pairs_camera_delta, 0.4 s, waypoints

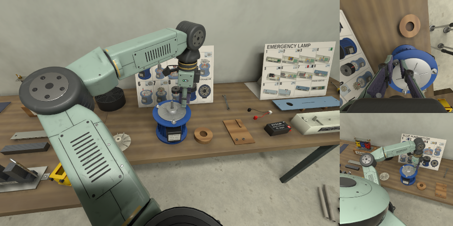R 59 -48 585, 0 73 68, -17 67 -72, 18. Base. Camera 513, 0 -73 -68

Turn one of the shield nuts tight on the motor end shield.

position x=+1 y=+0 z=+0 rotation rx=+0.0 ry=-16.7 rz=-15.6 grip=-18
